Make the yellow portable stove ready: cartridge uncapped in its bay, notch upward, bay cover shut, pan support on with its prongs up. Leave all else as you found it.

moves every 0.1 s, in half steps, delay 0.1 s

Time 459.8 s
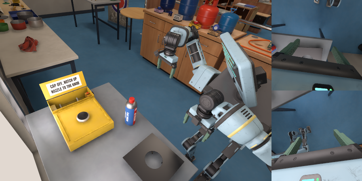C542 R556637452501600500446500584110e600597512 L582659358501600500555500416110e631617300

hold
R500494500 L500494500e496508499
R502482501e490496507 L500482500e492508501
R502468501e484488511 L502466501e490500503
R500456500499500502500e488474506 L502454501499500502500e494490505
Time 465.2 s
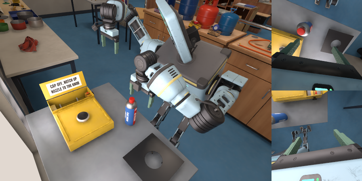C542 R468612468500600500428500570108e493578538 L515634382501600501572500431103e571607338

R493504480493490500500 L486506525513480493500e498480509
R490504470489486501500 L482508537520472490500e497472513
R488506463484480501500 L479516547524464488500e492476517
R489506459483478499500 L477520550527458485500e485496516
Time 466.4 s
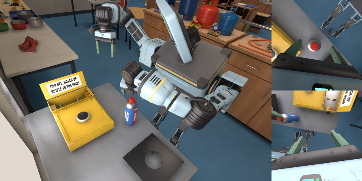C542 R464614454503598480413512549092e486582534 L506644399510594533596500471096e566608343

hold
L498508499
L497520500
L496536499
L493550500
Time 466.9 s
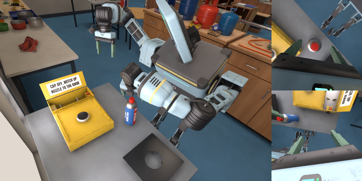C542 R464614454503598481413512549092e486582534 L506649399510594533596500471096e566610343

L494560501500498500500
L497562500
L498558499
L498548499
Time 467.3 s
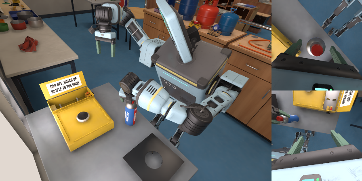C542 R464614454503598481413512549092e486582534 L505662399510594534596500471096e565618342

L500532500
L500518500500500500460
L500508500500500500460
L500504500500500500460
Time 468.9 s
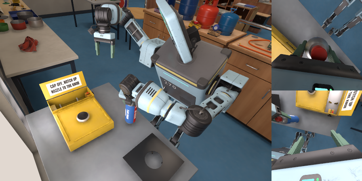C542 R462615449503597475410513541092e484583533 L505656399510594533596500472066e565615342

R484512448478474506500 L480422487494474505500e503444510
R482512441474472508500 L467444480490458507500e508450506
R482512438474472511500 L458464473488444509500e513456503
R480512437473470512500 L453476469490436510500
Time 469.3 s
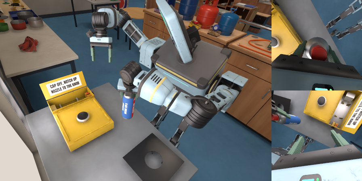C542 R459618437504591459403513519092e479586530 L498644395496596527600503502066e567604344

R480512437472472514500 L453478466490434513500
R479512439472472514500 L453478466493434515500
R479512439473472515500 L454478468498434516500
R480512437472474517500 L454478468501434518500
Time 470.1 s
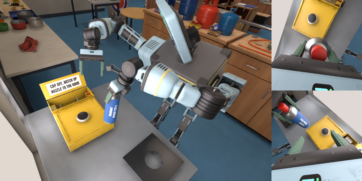C542 R449623407508567426404485476092e470593522 L476634379453588500543523587066e570594345

R479510439473480522500 L454476468514440528500
R479510439472480524500 L454474468517442531500e502484507
R481510440472482524500 L456474469521444531500e501486508
R479512441471484525500 L456474469523446535500e500490507
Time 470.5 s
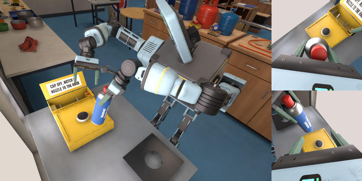C542 R445625395509553416412465469092e464598515 L467630373438578489503516599066e570591347

R479512441472484527500 L456474469525448537500
R483508444473486525500 L456472469526450538500
R484508448475488523500 L457474467528452539500
R486508459480492520500 L459476468528458539500
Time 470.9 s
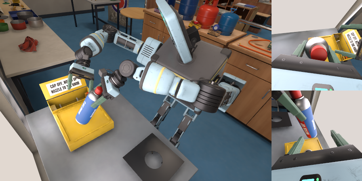C542 R441627382510537408424443469092e459606507 L457624366425562476464492593066e569591348

R489506469483494515500 L464478475526464535500
R493502480489496511500 L476482482521474526500
R496502489492498507500 L486488489512484517500
R499500494 L494494495506494509500
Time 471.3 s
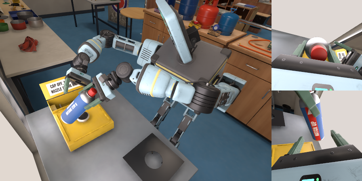C542 R439628377511529405430434472092e457612503 L451621361419550469450470581066e566594350

L498496499502498504500
hold
L502498501499500502500
hold
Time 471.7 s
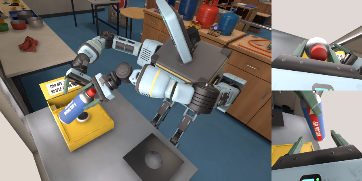C542 R439628377511528405430434473092e457612503 L450621361419549468449469580066e566594350

hold
R503498492
R506498482
R509500469502498501500
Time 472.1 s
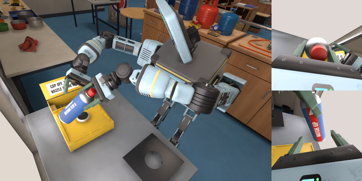C542 R440628375511528405430434473092e457612501 L450621361419549468449469580066e566594349

R511504456e494504462
R511506446e492510454
R511510443e493510447
R509510449e496502452
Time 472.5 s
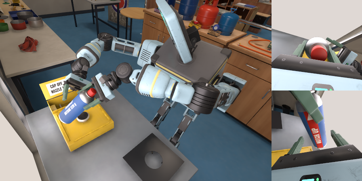C542 R442629364511529405431434471092e455613491 L450621361419549468449469580066e566594349

R506512459e498506463
R502506474e499502474
R501506486
hold
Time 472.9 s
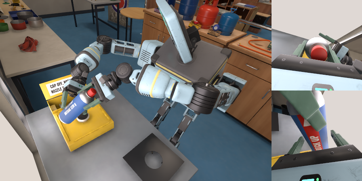C542 R443631358511529405430434471092e455613485 L450621361419549468450469580066e566594349

R501502498
R500500500500500500460
R501500498500500500460
R501500498500500500460
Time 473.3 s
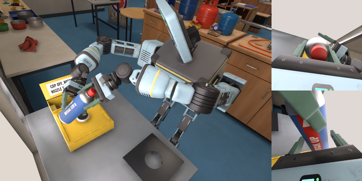C542 R443632357511529405430434471068e455613484 L450621361419549468450469580066e566594349

R500500500500500500460
R500500500500500500490
R500500500500500500490
R500500500500500500490
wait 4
L500498500500500500510
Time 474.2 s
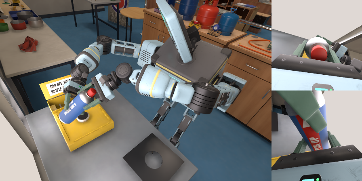C542 R443632357511529405430434471065e455613484 L450621361419549468449469580066e566594349

hold
hold
hold
L504498501
L509494502
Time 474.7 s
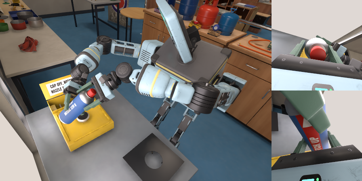C542 R443632357511530405430434471065e455613484 L450621361419549468449469580076e566594349

L516482505
L528470509
L537462508
L538462509
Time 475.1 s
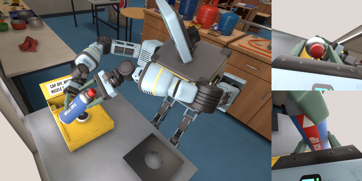C542 R443632357511529405431434471065e455613484 L455616362419549468449469580076e570590347

L531468509502500501472
L521478506
L510490503
L504496501e505490504
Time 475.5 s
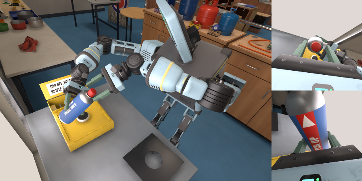C542 R443632357511529405431434471065e455614484 L461610364419549468450468580050e574587346

hold
hold
L500500500500500500460
L499500502500500500460
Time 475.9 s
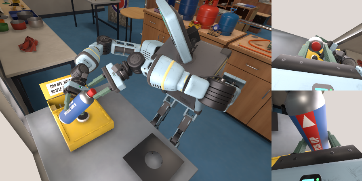C542 R443632357511529405431434471065e455614484 L461609364419549468450468580047e575585346

L499500502500500500460
L500500503
hold
L502500501500502500500
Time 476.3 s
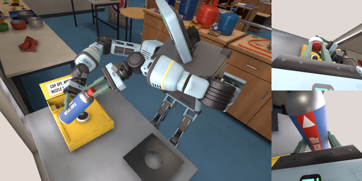C542 R443632357512529405430434471065e455614484 L461609364419549468449468580029e574585346

hold
L502498501
L508490503
L516480505
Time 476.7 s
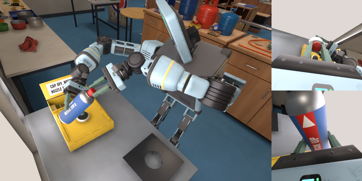C542 R443631357512529405431434471065e455614484 L462609364419549468449469580029e575585346

L525470507
L531468506
L526472505
L519480502
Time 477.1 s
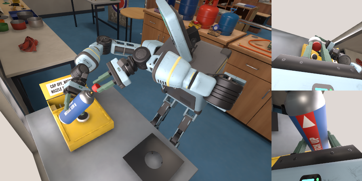C542 R443632357511529405431434471065e455614484 L468602365418549469450468581029e579582345

L510488500
hold
hold
hold
R494502511504500508500 L504504501498504496500
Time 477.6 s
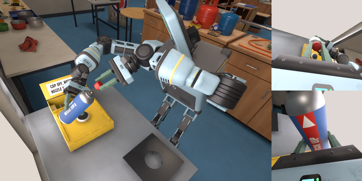C542 R443632357511529405431434471065e455614484 L469601365419549469450468580029e580581345

R489510521509498517500 L509512502497508488500
R476520537518494529500 L517522501493516477500
R466530554526490542500 L523530500490524467500
R456536567531486549500 L528542499489530461500
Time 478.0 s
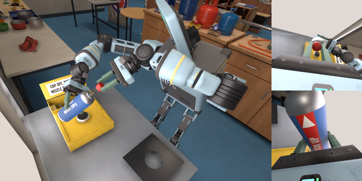C542 R438636365507543410448425460065e456609488 L472606365424560475456480587029e581582343

R454540573536482552500 L533552500489534459500
R453540575538478552500 L530568500491534463500
R453538575540476550500 L526584499494530468500
R452540576540474546500 L520600497495524474500e495536481
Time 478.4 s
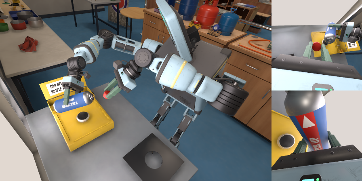C542 R427645381498567426487427433065e457606494 L478620365439578488475496597029e581587339

R452538576542472544500 L517610498496522479500e495538481
R452538576544468541500 L516616499496520482500
R452538576545466537500 L517618501499520482500
R453536578546464532500 L516614499501520483500
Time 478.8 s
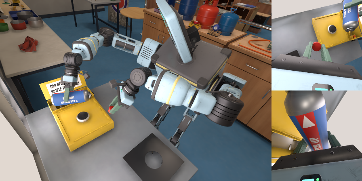C542 R418653396490584446521449416065e458604495 L482642365449586494489501599029e579597335

R453536578547462531500 L516616499499520484500
R456538574545462527500 L516614499499522484500
R460542565541464522500 L516612499499520484500e490554493
R471548548532474514500e500504493 L513602500501516488500e490548497
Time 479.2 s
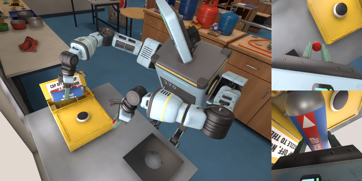C542 R407663414481595475556490417065e458604493 L486671365461592502507501600029e577610332

R483552532521484509500 L508588499502512491500
R493542515509492504500 L506562499499508494500
R499528504 L502538501
R500512500500500500500 L502516501
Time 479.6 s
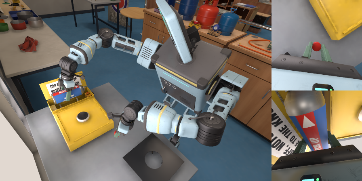C542 R404672418478596482562500422065e457606492 L487685365465594505514500599029e575618332

hold
hold
L500500500
R502498501
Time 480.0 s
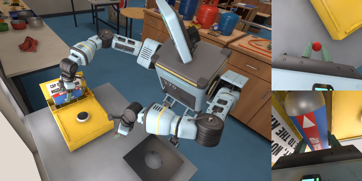C542 R404673418478596483562500421065e457606492 L487686365465594504513500599029e575618332

hold
R502500501
R503502500501500498500 L500504500
R504510501 L500510500
R506518499501502498500 L500518500
R504526501 L500522500
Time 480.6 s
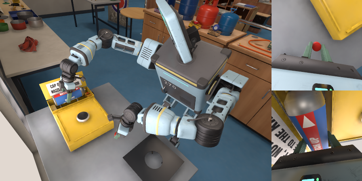C542 R405675418479596483562500421065e457607492 L487688365465594504513500599029e575620332

R501530498 L500526500
R500530500 L500526500
R498526499 L500526500
R498524499 L500522500
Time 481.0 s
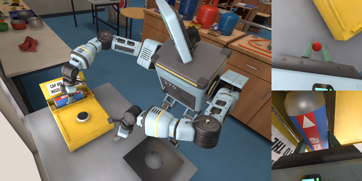C542 R405682418479596484561500421065e456609490 L487693365465594504514500599029e574623333

R500526497 L500516500
R501524498 L501510498
R502522501 L501508498
R502518501 L500506500
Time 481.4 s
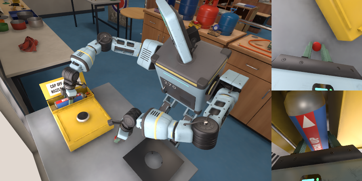C542 R405688418479596484561500421065e455612489 L487697365465594505514500599029e574624333

R500512500 L500504500
R500506500 L502504501
hold
hold
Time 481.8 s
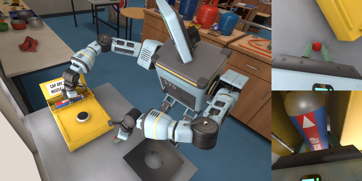C542 R404689418479596483561500421065e455612489 L487697365465594504513500599029e574625333

hold
R500500500 L500500500
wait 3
R500500500500500500510 L498500499500500500517
R500500500500500500505
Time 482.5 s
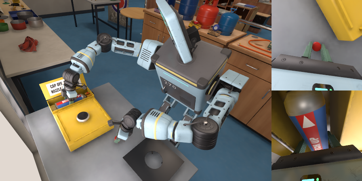C542 R404689418479596483561500421070e455612489 L487697365465594504514500599037e574625333

L500500500
hold
R500498500
R501492498 L501498498
R501476498 L501492498
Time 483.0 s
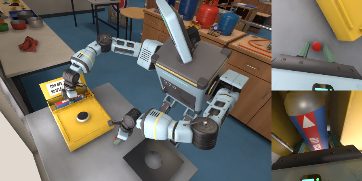C542 R404689418479596484561500421070e455612489 L487697365465594505514500599046e574625333

R501454498 L500482500
R500432500 L502472501
R500412503500502497500 L503460500500498500500
R499400512496510495500 L507450498501494498500
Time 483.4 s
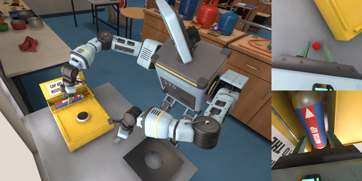C542 R405675418479596483561499421070e457606491 L487691365465594504513500599046e575621332

R497398523491522488500 L515444497502490497500
R498406536486534479497 L523440493502484497500
R498414549485546471500 L531440486502478494500
R497418556484552465500 L539444482503472492540
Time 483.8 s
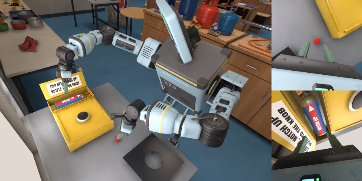C542 R404654426489597478538484409067e459601498 L492678363468595502501499600046e579614330

R496420558482554464500 L547448478504466491500
R498426559486556462500 L553458477504462491500e535460487
R498442559490556460500 L555470477502460491500e534464488
R498466559492554458500 L555486474502460491500e535474487
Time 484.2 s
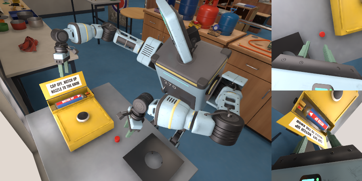C542 R404638439506595469491469405067e460599503 L503669358474596496473497596057e586605327

R498494559494552458500 L555500474502460491500e533484487
R498514559497552458500 L554512476502460491500e530490487
R499524560500552454500 L551522476500462493500
R499528560502548454500 L544522478501466496500
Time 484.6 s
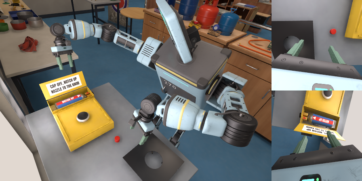C542 R404639452523589460446478419067e460602506 L515670353481598490445498584086e593603324

R499528554504544458500 L538522484501472496500
R499520544505536464500 L528516486500478497500
R499514532502524474500 L519510492500486497500
R499508517502514484500 L511506496500492497500
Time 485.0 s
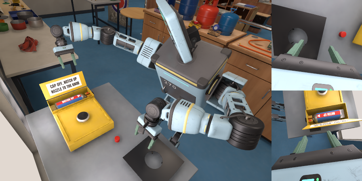C542 R403643462535582454423498437067e458607504 L522674350485598487432499573086e596604322

R500504507502506494500
hold
hold
R502504497 L498508499
